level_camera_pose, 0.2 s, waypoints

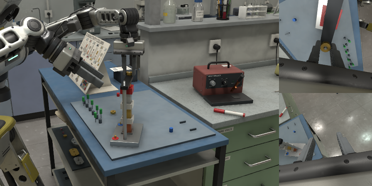R -110 264 826, 78 62 8, 11 0 -99, 55. L -39 350 1188, 0 100 0, -99 0 14, 24. Base. Camera 607, 0 34 94, 100 0 0
R472566456578562508511500401055 L490588547500600500401500514024 B500500500

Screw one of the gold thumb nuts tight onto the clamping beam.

L490587547500600500406500533016
